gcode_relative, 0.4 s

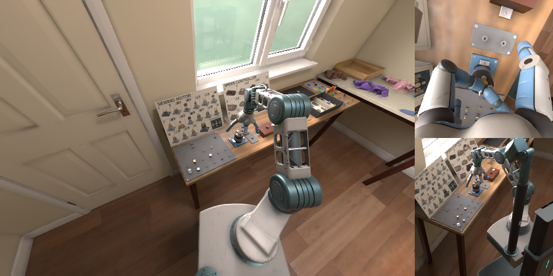R 629 -75 831, -3 1 -100, -100 8 3, 5, tips 0 -12 128, 97 0 156, 0 12 128, -98 0 156. Base. Head -1 50. Camera 17 162 1495, 64 -1 -77, -1 -100 0

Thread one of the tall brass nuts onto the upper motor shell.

G91 G1 X-0.5 Y0.2 Z-0.2 A0.0 B0.0 C-7.6 S0.0
